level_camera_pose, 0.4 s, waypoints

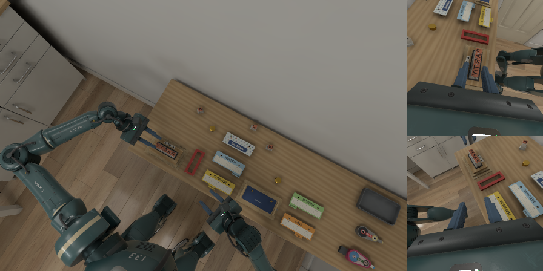R 19 892 -38, -55 66 52, 69 0 73, 41. L -184 928 175, 67 65 -37, -48 0 -88, 29. Base. Camera 1014, 0 98 21, 100 0 0
R505723241445566552569500573041 L454732294567565463452500412029 B500500500

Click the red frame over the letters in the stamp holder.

R495726251483567572597500523064 L460718313567564463452500412029
